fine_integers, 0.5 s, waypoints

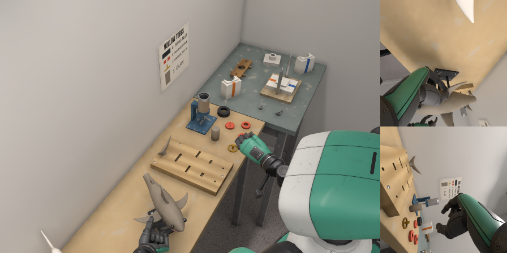R 506 -218 134, 74 -48 -47, 67 52 53, 16, tips 15 25 124, 15 68 126, 6 44 74, -10 40 66, -22 39 59. L 439 210 94, 81 -59 1, 12 18 98, 0, tips 16 -39 124, 16 -55 126, 7 -45 63, -10 -43 56, -22 -42 51. Base. Camera -103 437 1056, 59 -41 -69, -57 -82 -1
50591,-21791,13418,11823,16933,466,1573,1477,2510,12403,1539,6781,12556,643,4387,7418,-1016,3987,6621,-2169,3885,5948,43920,20975,9403,13291,8685,5646,0,1555,-3918,12422,1611,-5518,12552,651,-4518,6259,-988,-4264,5600,-2201,-4173,5117,0,0,0

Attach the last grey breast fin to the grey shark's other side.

50586,-21795,13421,11823,16932,468,1550,1464,2499,12403,1530,6776,12553,640,4392,7433,-1022,3982,6609,-2141,3879,5952,43850,19842,9608,13291,8681,5645,0,1738,-5209,11984,1799,-4283,12085,647,-4513,6239,-996,-4281,5570,-2168,-4175,5120,3,1,-1
